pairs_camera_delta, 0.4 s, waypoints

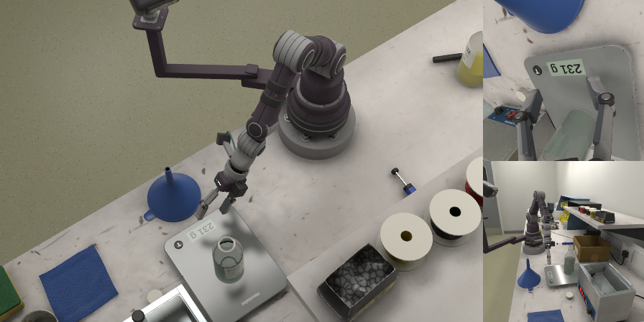R -56 97 1349, -40 68 61, 76 -13 64, 50. Camera 1292, -2 -50 -86

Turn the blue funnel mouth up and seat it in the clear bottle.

position x=-15 y=-24 z=+18 rotation rx=+27.2 ry=-26.6 rz=+5.1
